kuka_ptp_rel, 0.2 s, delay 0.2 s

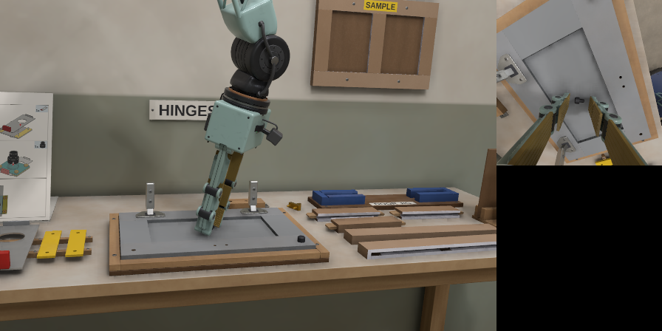R joints 56 55 96 22 37 49, 532 -610 49, 13 22 -97, -84 55 1, 44. Torso joints 243. Camera -433 -416 377, 94 -26 -21, -26 -97 5

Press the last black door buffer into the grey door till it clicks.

PTP_REL {A1 -0.81, A2 -0.52, A3 1.00, A4 -1.74, A5 -2.50, A6 13.68}
